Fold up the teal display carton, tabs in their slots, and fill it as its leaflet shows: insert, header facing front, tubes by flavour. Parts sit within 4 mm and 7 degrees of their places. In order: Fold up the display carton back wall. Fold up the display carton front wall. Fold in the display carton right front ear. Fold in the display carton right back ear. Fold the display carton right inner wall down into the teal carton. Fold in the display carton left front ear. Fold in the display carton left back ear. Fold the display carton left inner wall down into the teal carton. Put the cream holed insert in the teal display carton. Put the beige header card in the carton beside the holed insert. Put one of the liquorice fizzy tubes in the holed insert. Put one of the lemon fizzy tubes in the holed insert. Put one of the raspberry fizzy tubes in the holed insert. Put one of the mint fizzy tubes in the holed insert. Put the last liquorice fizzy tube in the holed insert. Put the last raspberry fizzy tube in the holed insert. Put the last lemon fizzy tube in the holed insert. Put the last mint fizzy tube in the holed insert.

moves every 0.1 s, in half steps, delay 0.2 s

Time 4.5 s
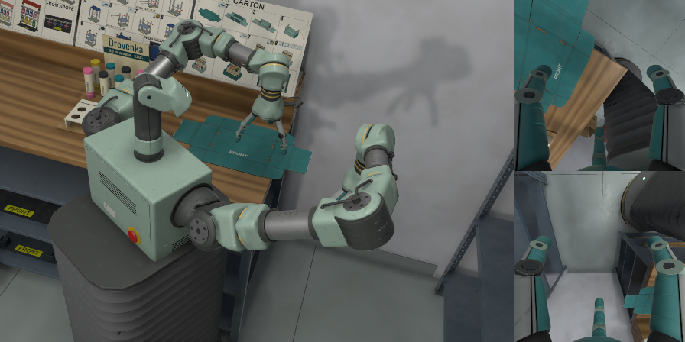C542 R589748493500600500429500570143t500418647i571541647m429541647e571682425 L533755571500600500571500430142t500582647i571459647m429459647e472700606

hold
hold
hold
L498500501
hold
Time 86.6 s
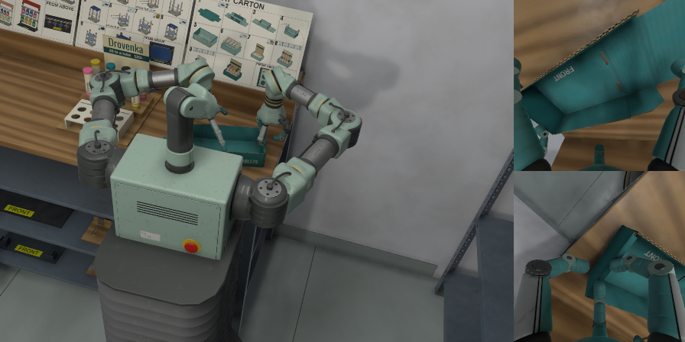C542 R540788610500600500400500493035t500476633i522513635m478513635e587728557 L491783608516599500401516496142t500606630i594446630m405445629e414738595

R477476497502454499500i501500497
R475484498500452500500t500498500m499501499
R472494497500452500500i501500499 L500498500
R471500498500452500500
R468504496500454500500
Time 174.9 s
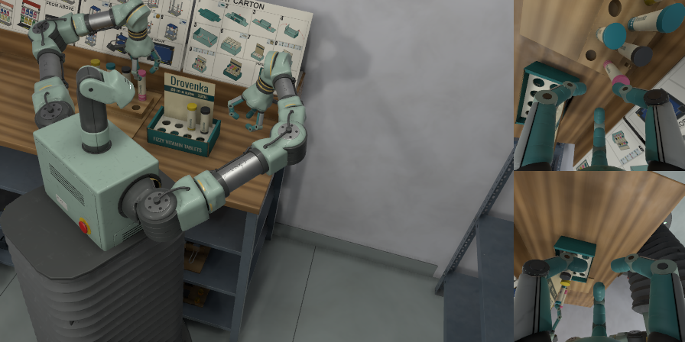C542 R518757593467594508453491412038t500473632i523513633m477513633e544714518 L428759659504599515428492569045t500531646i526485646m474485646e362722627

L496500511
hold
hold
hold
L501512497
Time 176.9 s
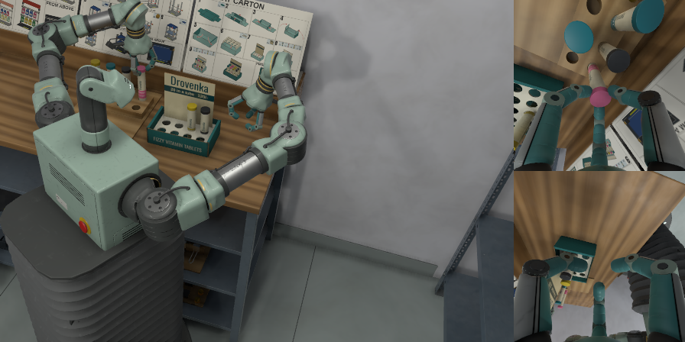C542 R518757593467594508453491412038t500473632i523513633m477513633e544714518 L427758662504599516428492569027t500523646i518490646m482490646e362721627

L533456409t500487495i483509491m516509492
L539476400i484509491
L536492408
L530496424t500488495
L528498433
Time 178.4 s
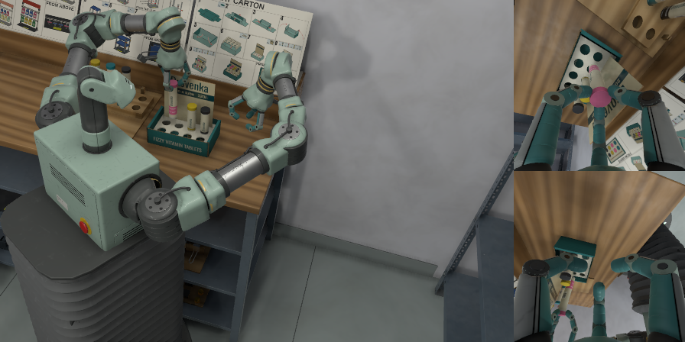C542 R518757592467594508453491412038t500473632i523513633m477513633e544714518 L462751624503599516428491569027t500523646i518490646m482490646e396715630

hold
hold
hold
L498504496498500501500
L500514496496498502500
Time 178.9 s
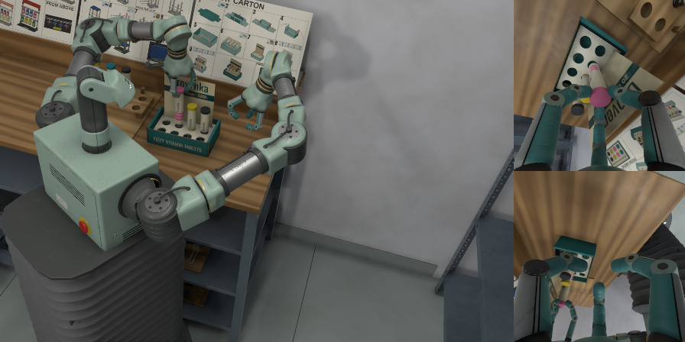C542 R518757592467594508453491412038t500473632i523513633m477513633e544714518 L464756625503599516428492569027t500523646i518490646m482490646e397718631

L498524496i484510492m515510492
L501528497
L499538498
L499546498
L497546499
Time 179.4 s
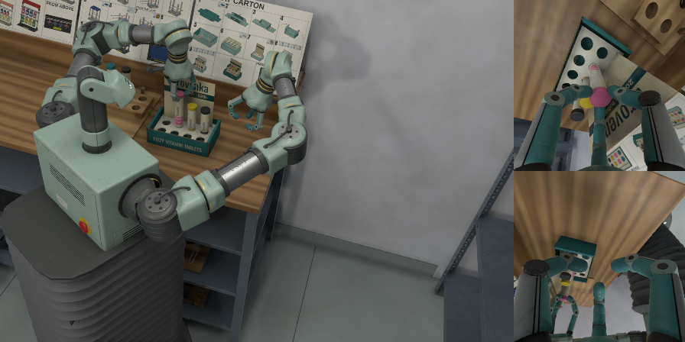C542 R518757593467594508453491412038t500473632i523513633m477513633e544714518 L464762625503599514427492568027t500523646i518490646m482490646e397722632

L499536498
L498520496
L500506496
hold
hold
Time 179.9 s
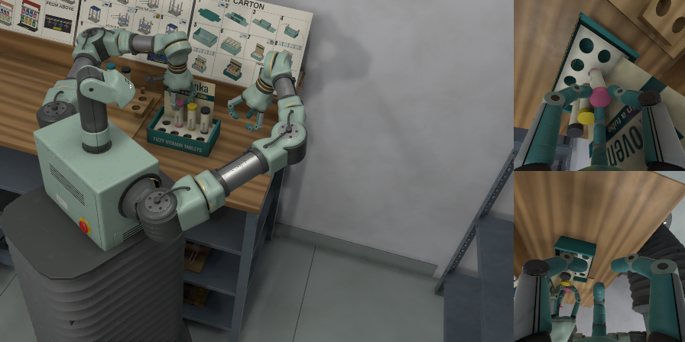C542 R518757593467594508453491412038t500473632i523513633m477513633e544714518 L464769625503599514427492568027t500523646i518490646m482490646e396727632

Lt500494497i492505496m508505496
Lt500500499i499500500m501500500
Lt500501500i501499500m499499500
Lt500502500i502499500m498499500
Lt500502500i502499500m498499500
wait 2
Lt500499500
L498496496
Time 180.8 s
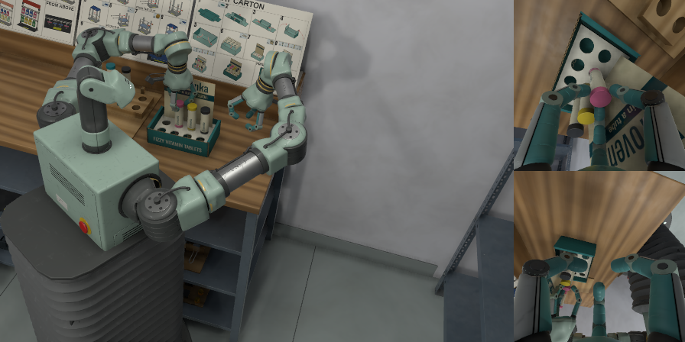C542 R518757593467594508453491412038t500473632i523513633m477513633e544714518 L464769625503599514427492568033t500526646i521488647m479488646e396727632

hold
L498484494
L499468494
L490452491
L472446486i502499500m498499500
L445452485t500504501i505497500m495497500
L420468487
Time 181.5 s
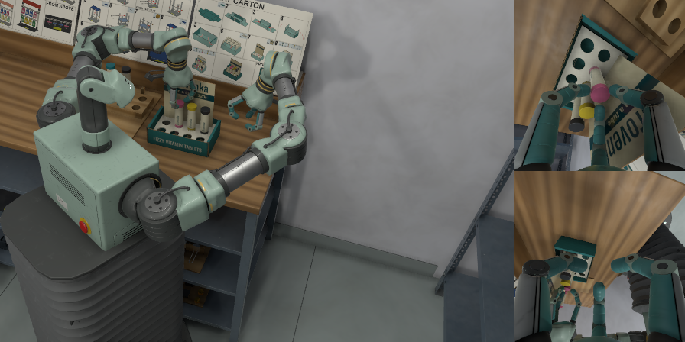C542 R518757593467594508453491412038t500473632i523513633m477513633e544714518 L462763624503599514427492568033t500525646i521488647m479488646e395722632

L400484502t500504501
L391494521502500499500
L401496534
L425498537
L442498538
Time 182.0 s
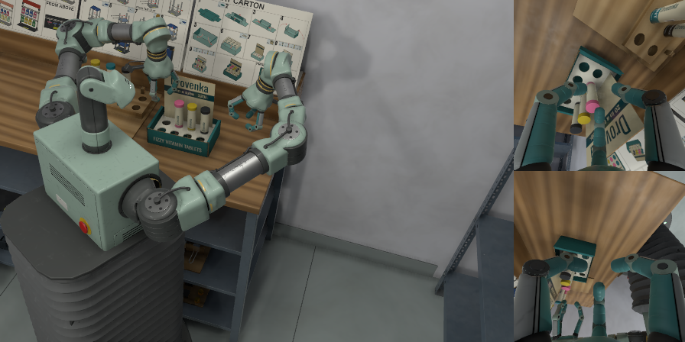C542 R518757592467594508453491412038t500473632i523513633m477513633e544714518 L444759625503599515427492568043t500530647i526485647m474485646e374722630

L447498543
L434496553
L418496566
L406498576502500499500
L403498579
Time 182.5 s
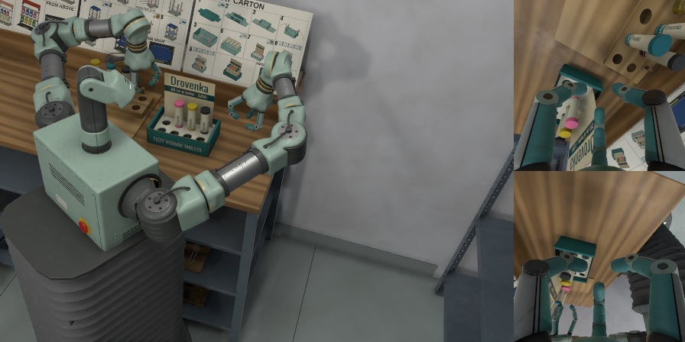C542 R518757593467594508453491412038t500473632i523513633m477513633e544714518 L429759636503599515427492568044t500530647i526485647m474485646e358723625

L415502570
L435504552503500501500
L462506532
L482502514
hold
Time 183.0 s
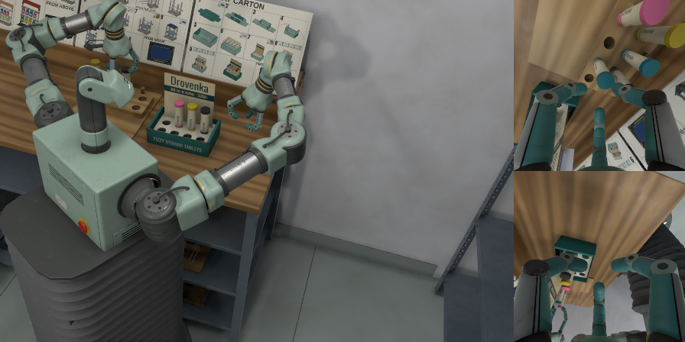C542 R518757593467594508453491412038t500473632i523513633m477513633e544714518 L409760652504599516427492568044t500530647i526485647m474485646e345726620

hold
hold
L500512496
L500526496502502499500t500495500i496502500m503501500
L500538496m504502500
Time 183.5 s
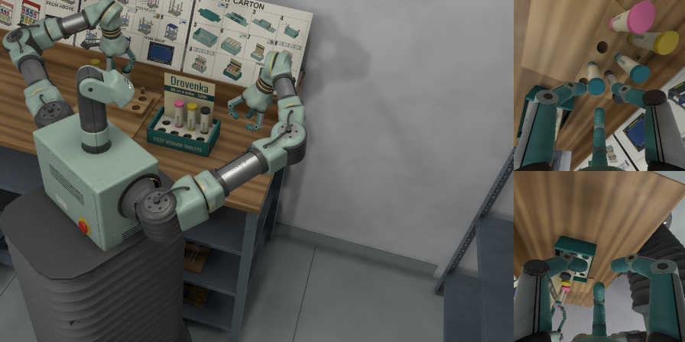C542 R518757593467594508453491412038t500473632i523513633m477513633e544714518 L409761653504599516427492568044t500530647i526485647m474485646e345727619

L500536496t500494500i496503500
L500524496t500495500i496503500m504502500
Lt500495500i496503500m504502500
Lt500495500i495502500m504502500
Lt500499500i498500500m501500500
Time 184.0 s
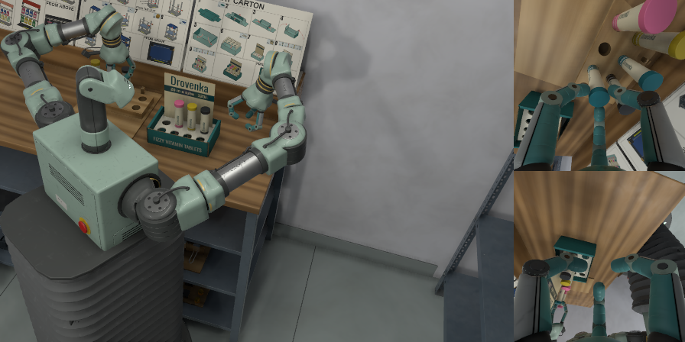C542 R518757593467594508453491412038t500473632i523513633m477513633e544714518 L409768653504599517428491569030t500522647i520489647m479488646e343729618

Lt500494497i492504496m507504497
L501494497t500489494i486509492m514508493
L501480497t500486493i482511490m518511490
L500458496
L505430491m517510491
L511412484500500500500
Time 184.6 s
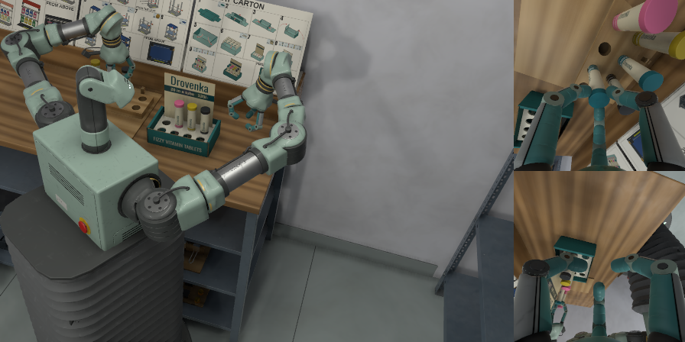C542 R518757593467594508453491412038t500473632i523513633m477513633e544714518 L409766653504599516428492569027t500520646i518489646m480488646e344728619

L528412470
L544426455
L555454446
L558476447
L550492454
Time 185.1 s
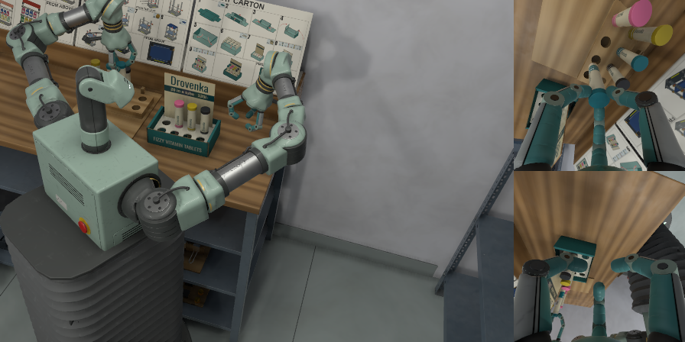C542 R518757593467594508453491412038t500473632i523513633m477513633e544714518 L414750647504599516428492569026t500520646i518489646m480488646e351721622

L541496463
L538496468
L540496467
L541496469498500501500
L540496472e537484510
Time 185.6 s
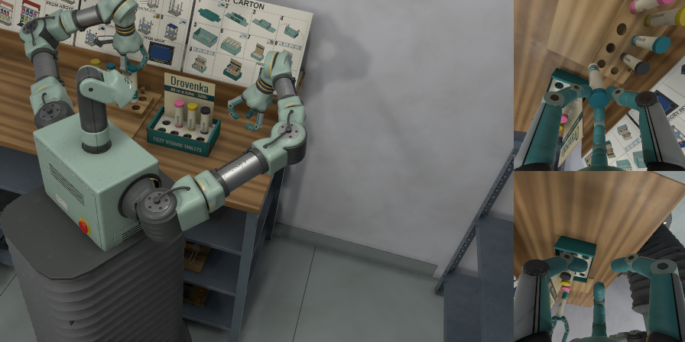C542 R518757593467594508453491412038t500473632i523513633m477513633e544714518 L426748638504599516428491569026t500520646i518489646m480488646e360719625

L540496476e534478507
L538496477e534482507
L536496478
L536496478
L537496480
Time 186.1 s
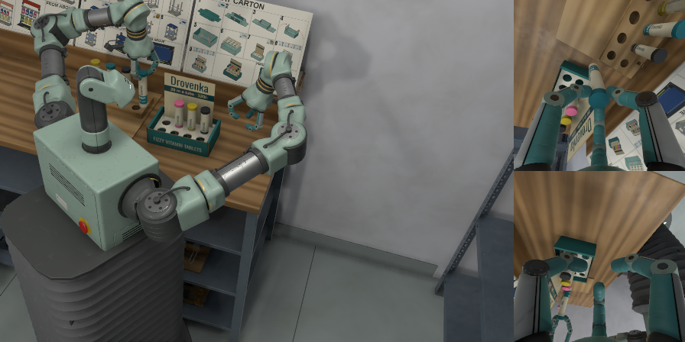C542 R518757593467594508453491412038t500473632i523513633m477513633e544714518 L434748633503599516428492569026t500520646i518489646m480488646e367716627

L539496479
L543496479
L548498479
L555508481
L556520484
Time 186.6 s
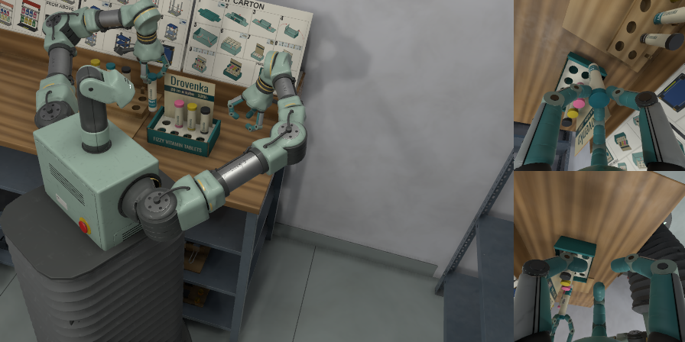C542 R518757593467594508453491412038t500473632i523513633m477513633e544714518 L444748629503599516428492569026t500520646i518489646m480488646e377714629

L545532489
L528538494
L512528497
hold
hold
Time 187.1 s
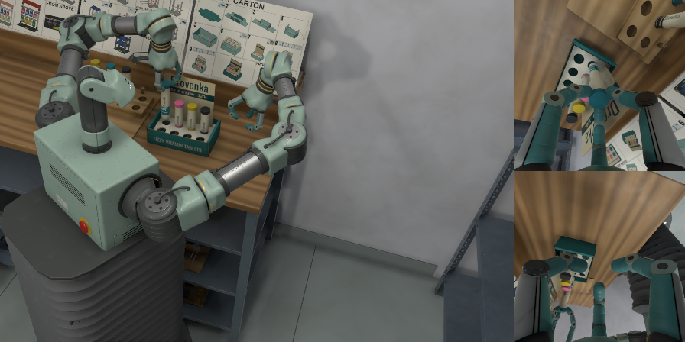C542 R518757593467594508453491412038t500473632i523513633m477513633e544714518 L453755627503599515428492569026t500520646i518489646m480488646e385718631

hold
hold
L497506499497498499500
L496514500
L495524498
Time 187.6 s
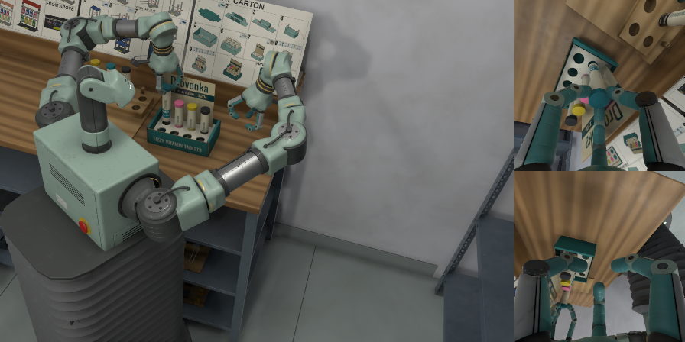C542 R518757592467594508453491412038t500473632i523513633m477513633e544714518 L453756628504599515427492568026t500520646i518489646m480488646e385719631

L497528497499500498500
L498538496
L499546498
L499546498
L499536498
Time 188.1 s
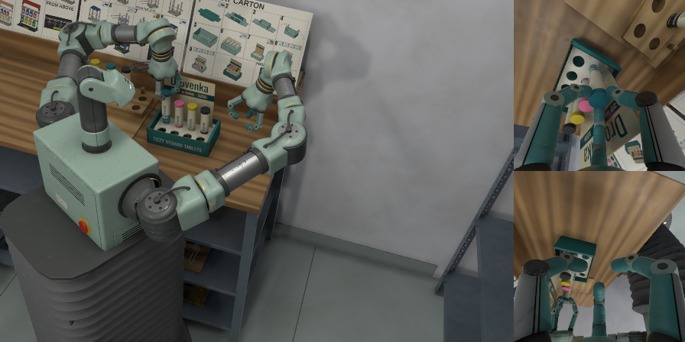C542 R518757593467594508453491412038t500473632i523513633m477513633e544714518 L452764628504599514427494568026t500520646i518489646m480488646e383725632

L498518496
hold
hold
L501496497
hold
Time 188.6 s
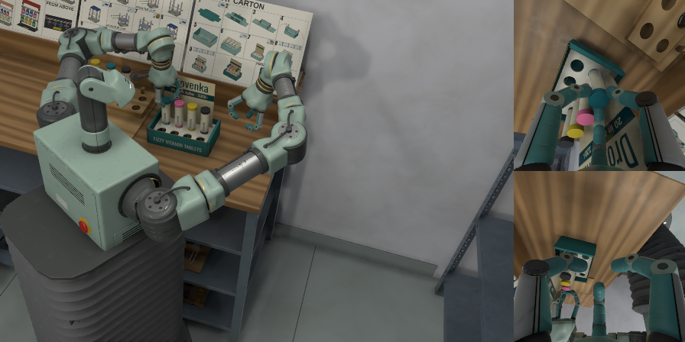C542 R518757593467594508453491412038t500473632i523513633m477513633e544714518 L452769628505599514427494568026t500520646i518489646m480488646e382728632

Lt500491496i487507493m513508494
Lt500497499i495503498m505503498
L500496496t500501500i501500500m499500500
Lt500502500i502499500m498499500
Lt500503500i503498500m497498500
Lt500503500
Lt500503500i502499500
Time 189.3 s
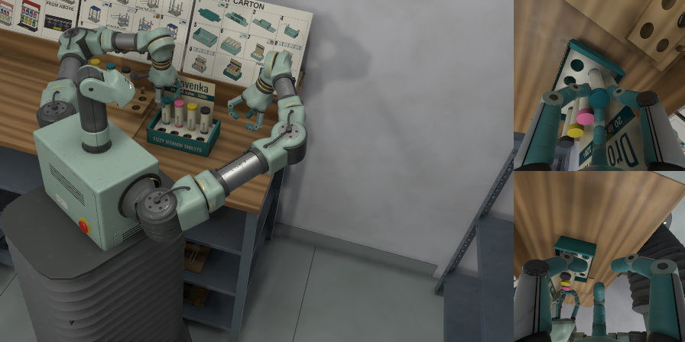C542 R518757593467594508453491412038t500473632i523513633m477513633e544714518 L452769628504599514427494568031t500522646i520488646m478487646e383728632

Lt500503500i502499500
hold
L500496496
L499492494t500501500
L498476494
L494460496
L480448498
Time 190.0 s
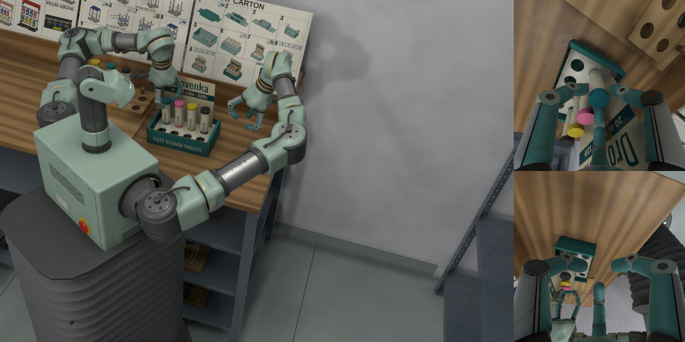C542 R518757593467594508453491412038t500473632i523513633m477513633e544714518 L452769627504599514427494568038t500527646i523487646m476486646e383727632

L462448503t500503500i503498500m497499500
L443460518
L433476536501500502500
L439490544
L450496541
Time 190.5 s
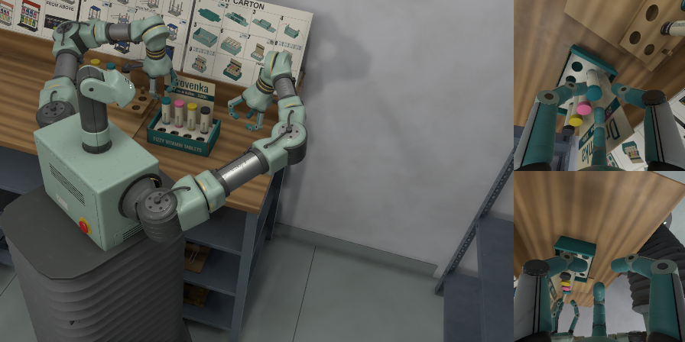C542 R518757592467594508453491412038t500473632i523513633m477513633e544714518 L445759630505599514427494568043t500530647i526485647m474486646e374722630

L463496536
L470496531502500499500
L472496530
L469498529
L468498531503500501500
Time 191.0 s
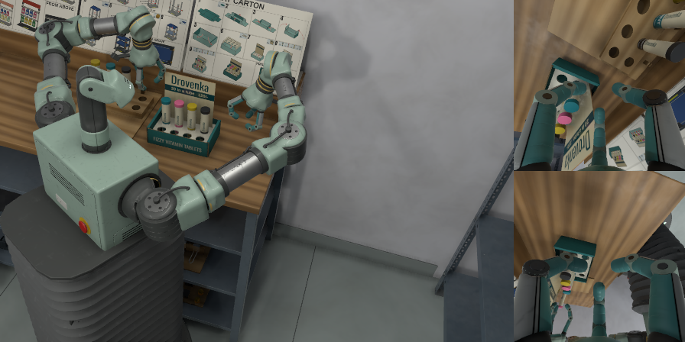C542 R518757593467594508453491412038t500473632i523513633m477513633e544714518 L434759639504599514427493568045t500530647i526485647m474485646e365723628

L467498534
L459496546
L450496556
L450496556
L458498549
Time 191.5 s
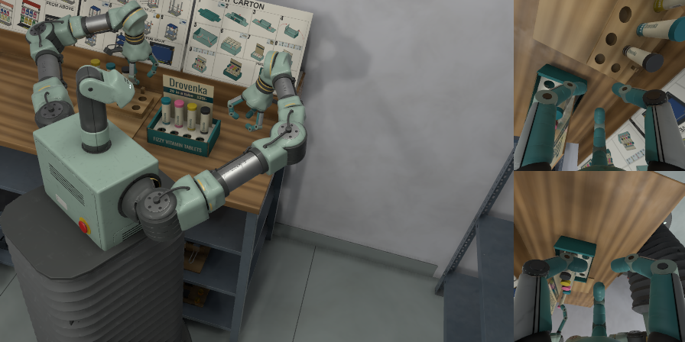C542 R518757593467594508453491412038t500473632i523513633m477513633e544714518 L425759649504599515427493568045t500530647i526485647m474485646e358723625

L460498552
L455498561503502501500
L454502559
L462506547
L477506527
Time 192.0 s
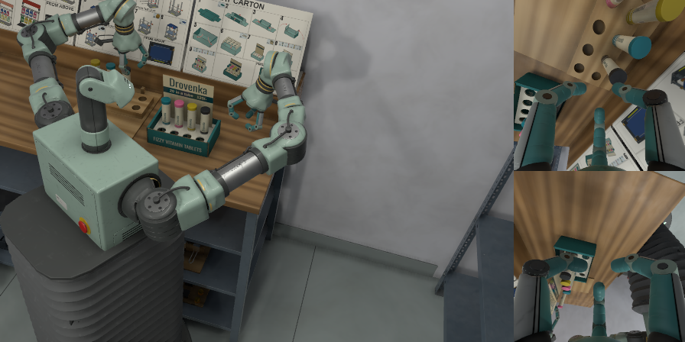C542 R518757593467594508453491412038t500473632i523513633m477513633e544714518 L416759662504599515428492569045t500530647i526485647m474485646e353724623

hold
hold
hold
hold
hold
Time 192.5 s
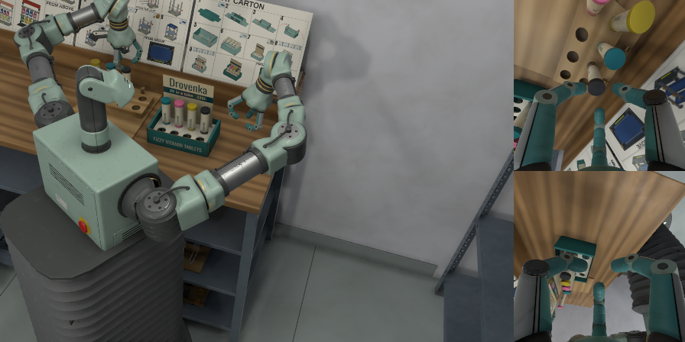C542 R518757593467594508453491412038t500473632i523513633m477513633e544714518 L412760667504599516428492569045t500530647i526485647m474485646e352725623

L500510496
L500524496t500496500i496502500m503501500
L500536496502498499500t500495500m504502500
L500536496t500495500i496502500
L500524496t500495500i496503500m504502500
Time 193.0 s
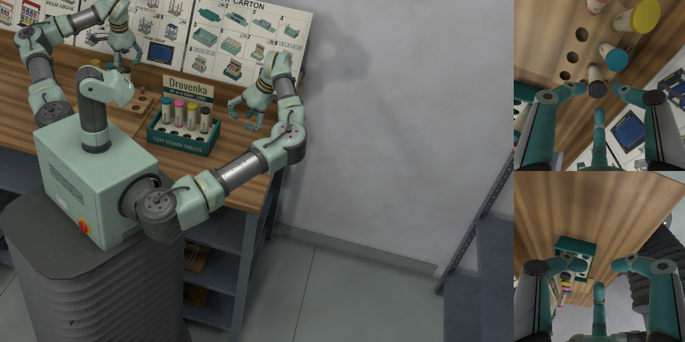C542 R518757593467594508453491412038t500473632i523513633m477513633e544714518 L412765667504599516427491568038t500526647i523486647m476486646e352726623

Lt500495500i496503500m504502500
Lt500495500i496502500
Lt500498500i496502500m504502500
Lt500497499i495503498m504502499
L501494497t500492496i489507494m511506495
L501478497t500486493i483510490m516510491
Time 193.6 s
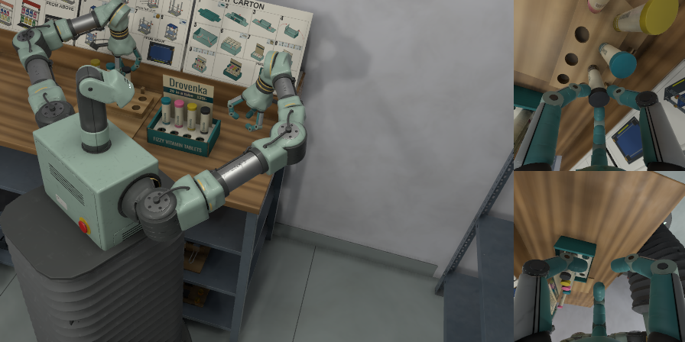C542 R518757593467594508453491412038t500473632i523513633m477513633e544714518 L412768666504599517427492568029t500522647i520489647m480488647e351728623

L500456496i483510491m517510491
L504428489
L509410481
L523412462
L535428441
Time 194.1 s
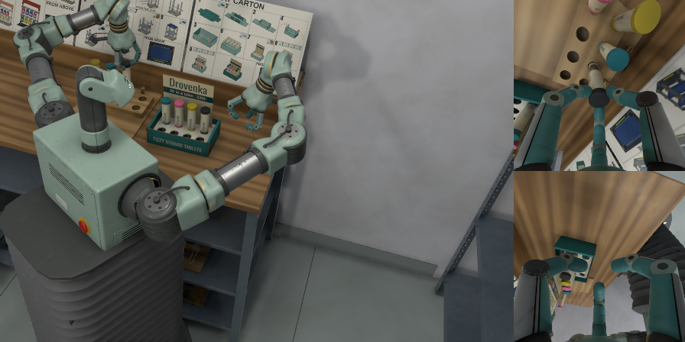C542 R518757593467594508453491412038t500473632i523513633m477513633e544714518 L413758666504599517427492568027t500520646i518490646m480489646e353724623

L554456418
L562476401
L569492392
L570496389497500499500
L574496389
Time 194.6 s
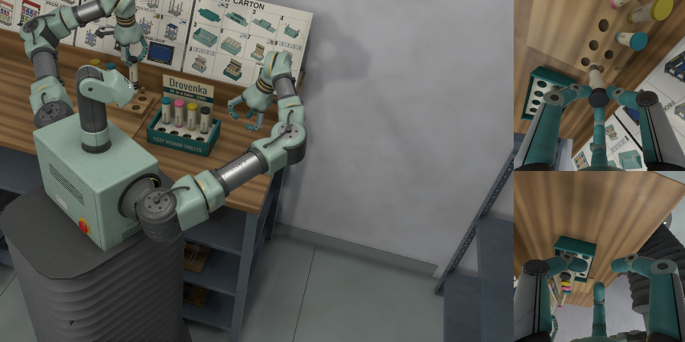C542 R518757593467594508453491412038t500473632i523513633m477513633e544714518 L426748646504598517427491568026t500520646i518490646m480489646e359719625

L574496389e571480517
L575496391e579476516
L575496396
L582496412
L586498432
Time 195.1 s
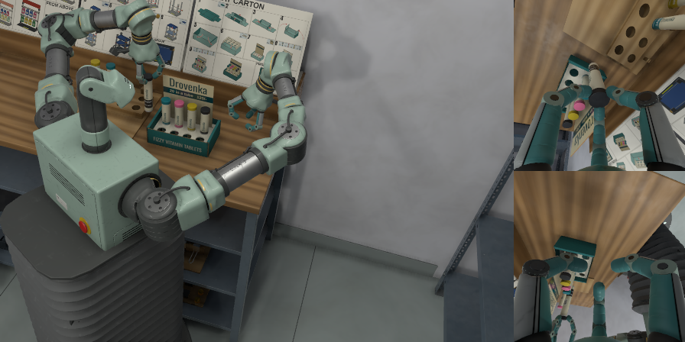C542 R518757593467594508453491412038t500473632i523513633m477513633e544714518 L441748624504599517427492568026t500520646i518490646m480489646e374715629

L579498457
L569498472
L565496478
L567496479
L572496480
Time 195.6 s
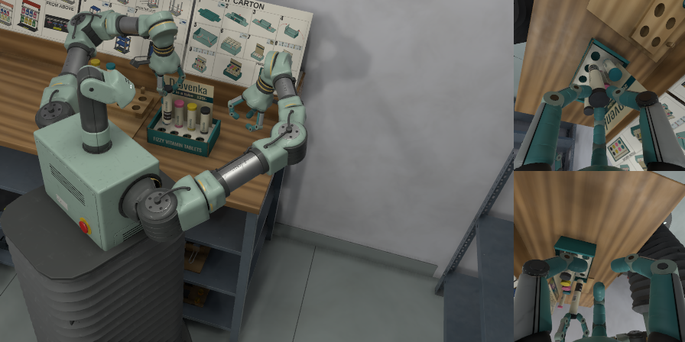C542 R518757593467594508453491412038t500473632i523513633m477513633e544714518 L458748615504599516427492568026t500520646i518490646m480489646e394713630

L570498480
L568498481
L564498481
L565506483
L563518484
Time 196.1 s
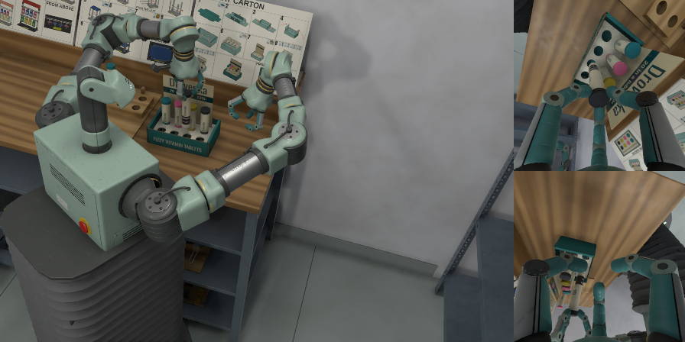C542 R518757593467594508453491412038t500473632i523513633m477513633e544714518 L475748610504599516427492568026t500520646i518490646m480489646e410711628

L549532487
L531538491
L511528495
hold
L497500499
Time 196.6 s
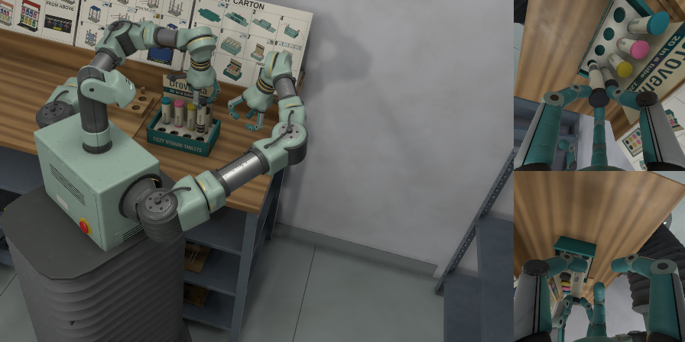C542 R518757592467594508453491412038t500473632i523513633m477513633e544714518 L484755609504599516427492568026t500520646i518490646m480489646e420716626

hold
hold
L497506497497500499500
L495516498496500500500
L495524498
L497528497
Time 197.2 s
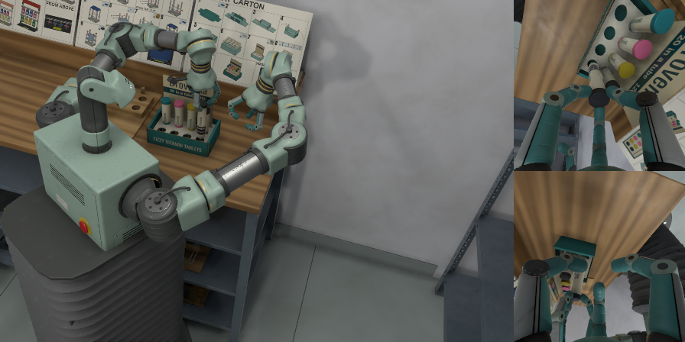C542 R518757592467594508453491412038t500473632i523513633m477513633e544714518 L484756609505599515427493568026t500520646i518490646m480489646e419717627

L499538498
L499550498
L497548499
L497538499
L497520499
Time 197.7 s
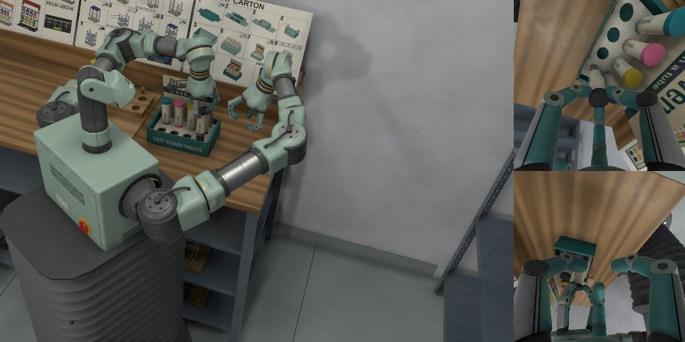C542 R518757592467594508453491412038t500473632i523513633m477513633e544714518 L483767609504599514427494568026t500520646i518490646m480489646e418725628

hold
Lt500488495i484509492m517510491
hold
hold
Lt500494497i492505496m509505496
L498498496t500499500i499500500m500500501
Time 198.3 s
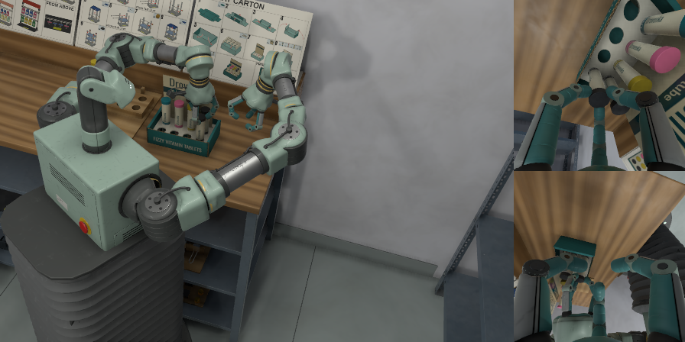C542 R518757592467594508453491412038t500473632i523513633m477513633e544714518 L483769609505599514427494568027t500521646i519489646m480489646e418727629

Lt500501500i501499500m499499500
Lt500502500i502499500m498499500
Lt500503500i503499500m498499500
Li502499500m498499500
Lt500503500i502499500
hold
Lt500502500i501499500
L500496496
L498484496t500501500
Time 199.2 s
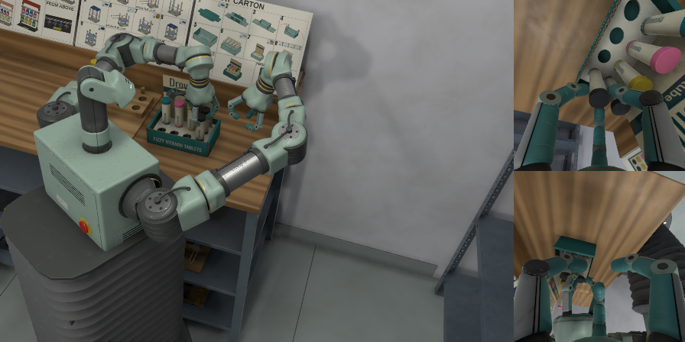C542 R518757592467594508453491412038t500473632i523513633m477513633e544714518 L483769609505599514427494568037t500526646i523487646m477487646e418727629

L498468496
L487452501
L473446507
L445452519t500503500i503498500m497498500
L417468530
L393484540
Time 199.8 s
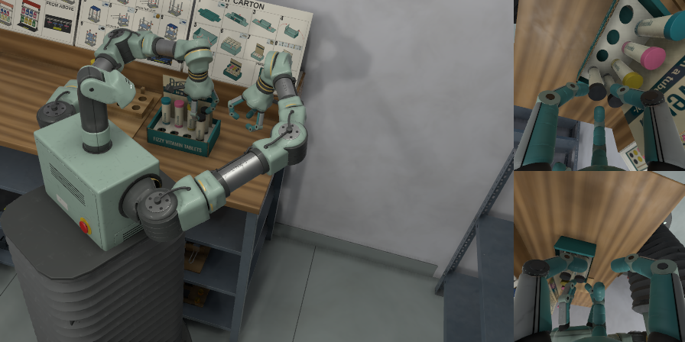C542 R518757592467594508453491412038t500473632i523513633m477513633e544714518 L480762610505599514427494568038t500527646i523487646m477487646e414720629

L382494545
L378496546
L378496544501500502500
L378496546
L380498550
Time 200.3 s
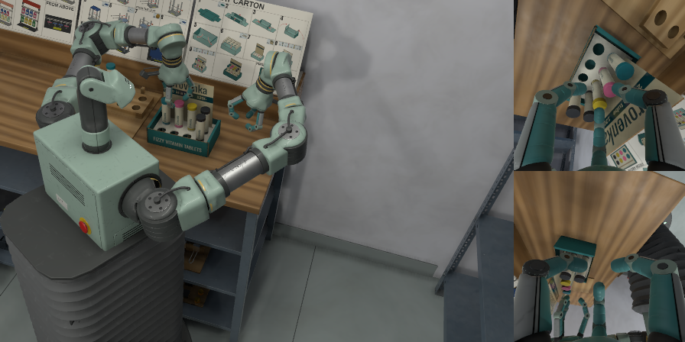C542 R518757593467594508453491412038t500473632i523513633m477513633e544714518 L456759619505599514427494568044t500530646i526485646m474485647e386721631

L382498555501500502500
L386498558
L387498560
L387496560
L387496560503500501500
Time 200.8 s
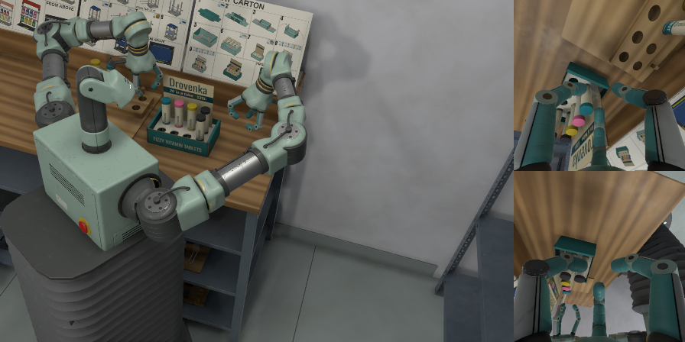C542 R518757593467594508453491412038t500473632i523513633m477513633e544714518 L430759632505599514427493568044t500530646i526485646m474485647e358723625

L387496560
L387498560
L387496562
L387498562
L389498561
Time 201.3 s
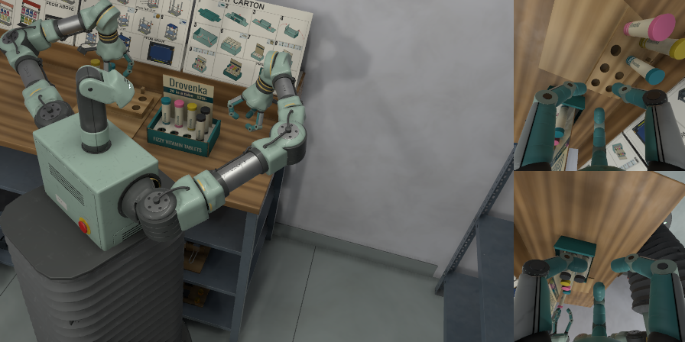C542 R518757592467594508453491412038t500473632i523513633m477513633e544714518 L404759646505599515428493569044t500530646i526485646m474485647e338728615

L403502553
L426504541
L456506524
L478502510
hold
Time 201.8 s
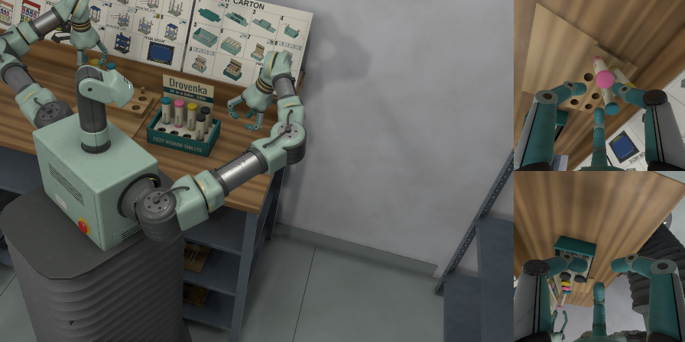C542 R517757593467594508453491412038t500473632i523513633m477513633e544714518 L382760659505599515427493569044t500530646i526485646m474485647e330731609

hold
hold
L501496497
hold
hold
L503496497
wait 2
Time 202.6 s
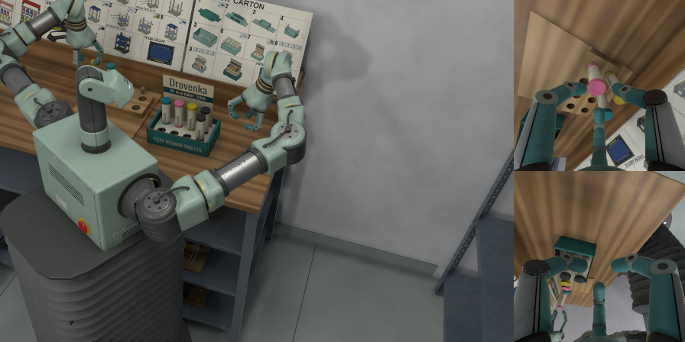C542 R518757593467594508453491412038t500473632i523513633m477513633e544714518 L381760660504599515427492568044t500530646i526485646m474485647e330732608

hold
L498510496
L498524496503500501500t500496500i497502500m503502500
L498536496i496502500m504502500
L498536496t500496500i496502500m504502500
